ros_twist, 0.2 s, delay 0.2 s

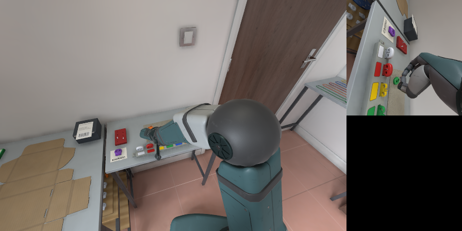R 470 352 71, 49 -10 -86, 27 96 4, 0, tips 18 37 106, 19 52 108, 6 44 66. Base. Head 7 44. Camera 21 183 683, 71 9 -69, 12 -99 0

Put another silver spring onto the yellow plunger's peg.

twist: {linear: {x: -0.005, y: -0.020, z: -0.035}, angular: {x: 0.00, y: 0.00, z: 0.00}}
gripper: {position: 0.000}
thumb: {thumb_x: 0.000, thumb_y: 0.000, thumb_z: 0.000}
index: {index_x: 0.000, index_y: 0.000, index_z: 0.000}
middle: {middle_x: 0.000, middle_y: 0.000, middle_z: 0.000}
cmd_vel: {linear: {x: 0.000, y: 0.000}, angular: {z: 0.00}}
head: {pan: 0.00, tilt: 0.00}
